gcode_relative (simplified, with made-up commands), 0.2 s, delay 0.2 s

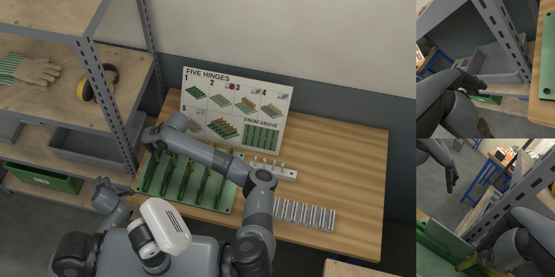R 555 151 124, 1 1 -100, 16 99 1, 0, tips 17 39 124, 24 51 125, 6 45 122, -13 41 61. L 383 294 57, 0 0 -100, -82 -57 0, 96, tips 17 13 122, 29 -106 123, 6 -107 125, -18 -107 121. Base. Camera -193 -179 1537, 50 8 -86, 11 -99 -3

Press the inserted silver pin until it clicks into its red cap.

T1 G91 G1 X0.6 Y0.0 Z7.9
T1 M100 (thumb) 0.7 -2.5 1.2
T1 M100 (index) 0.9 1.4 0.8
